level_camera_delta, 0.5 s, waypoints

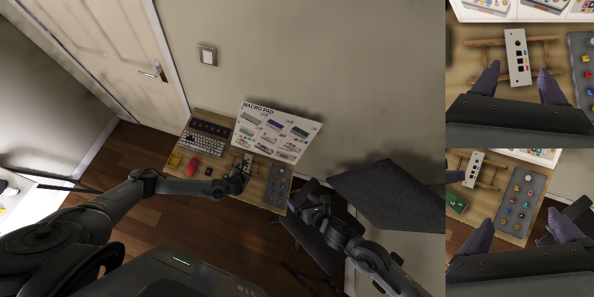R 350 715 31, -11 81 58, 98 0 19, 94. L 122 817 194, 34 77 53, 84 0 -54, 66. Base. Camera 902, 0 93 36, 100 0 0

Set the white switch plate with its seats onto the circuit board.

R500500500 L517509518501469500500 B500500500
